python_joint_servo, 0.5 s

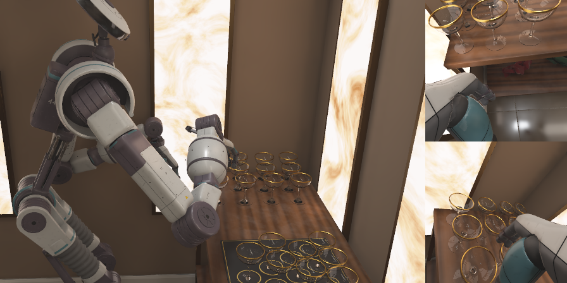R joints 58 33 -51 128 30 -85 35, 569 10 886, 0 1 -100, 85 52 0, 119, tips 21 -12 152, 30 126 155, 5 128 154. L joints 5 14 3 136 24 -104 23, 365 210 747, -42 -26 -87, -89 -8 46, 119, tips 21 14 152, 30 -130 154, 6 -130 154. Torso joints 468. Base. Camera -86 -1654 1732, 32 87 -38, 94 -33 4
right.servo_j([1.017, 0.568, -0.895, 2.231, 0.529, -1.484, 0.609])
right.gripper.move(0.119)
right.move_thumb(0.021, -0.012, 0.152)
right.move_index(0.030, 0.126, 0.155)
right.move_middle(0.005, 0.128, 0.154)
left.servo_j([0.088, 0.248, 0.061, 2.380, 0.417, -1.810, 0.408])
left.gripper.move(0.119)
left.move_thumb(0.021, 0.014, 0.152)
left.move_index(0.030, -0.130, 0.154)
left.move_middle(0.006, -0.130, 0.154)
torso.move(0.468)
base.move(0.000, 0.000, 0.000)

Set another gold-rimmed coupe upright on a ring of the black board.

right.servo_j([0.998, 0.530, -0.929, 2.196, 0.460, -1.468, 0.622])
right.move_thumb(0.021, -0.012, 0.153)
right.move_index(0.030, 0.128, 0.154)
right.move_middle(0.005, 0.128, 0.155)
left.servo_j([0.088, 0.247, 0.062, 2.379, 0.419, -1.808, 0.408])
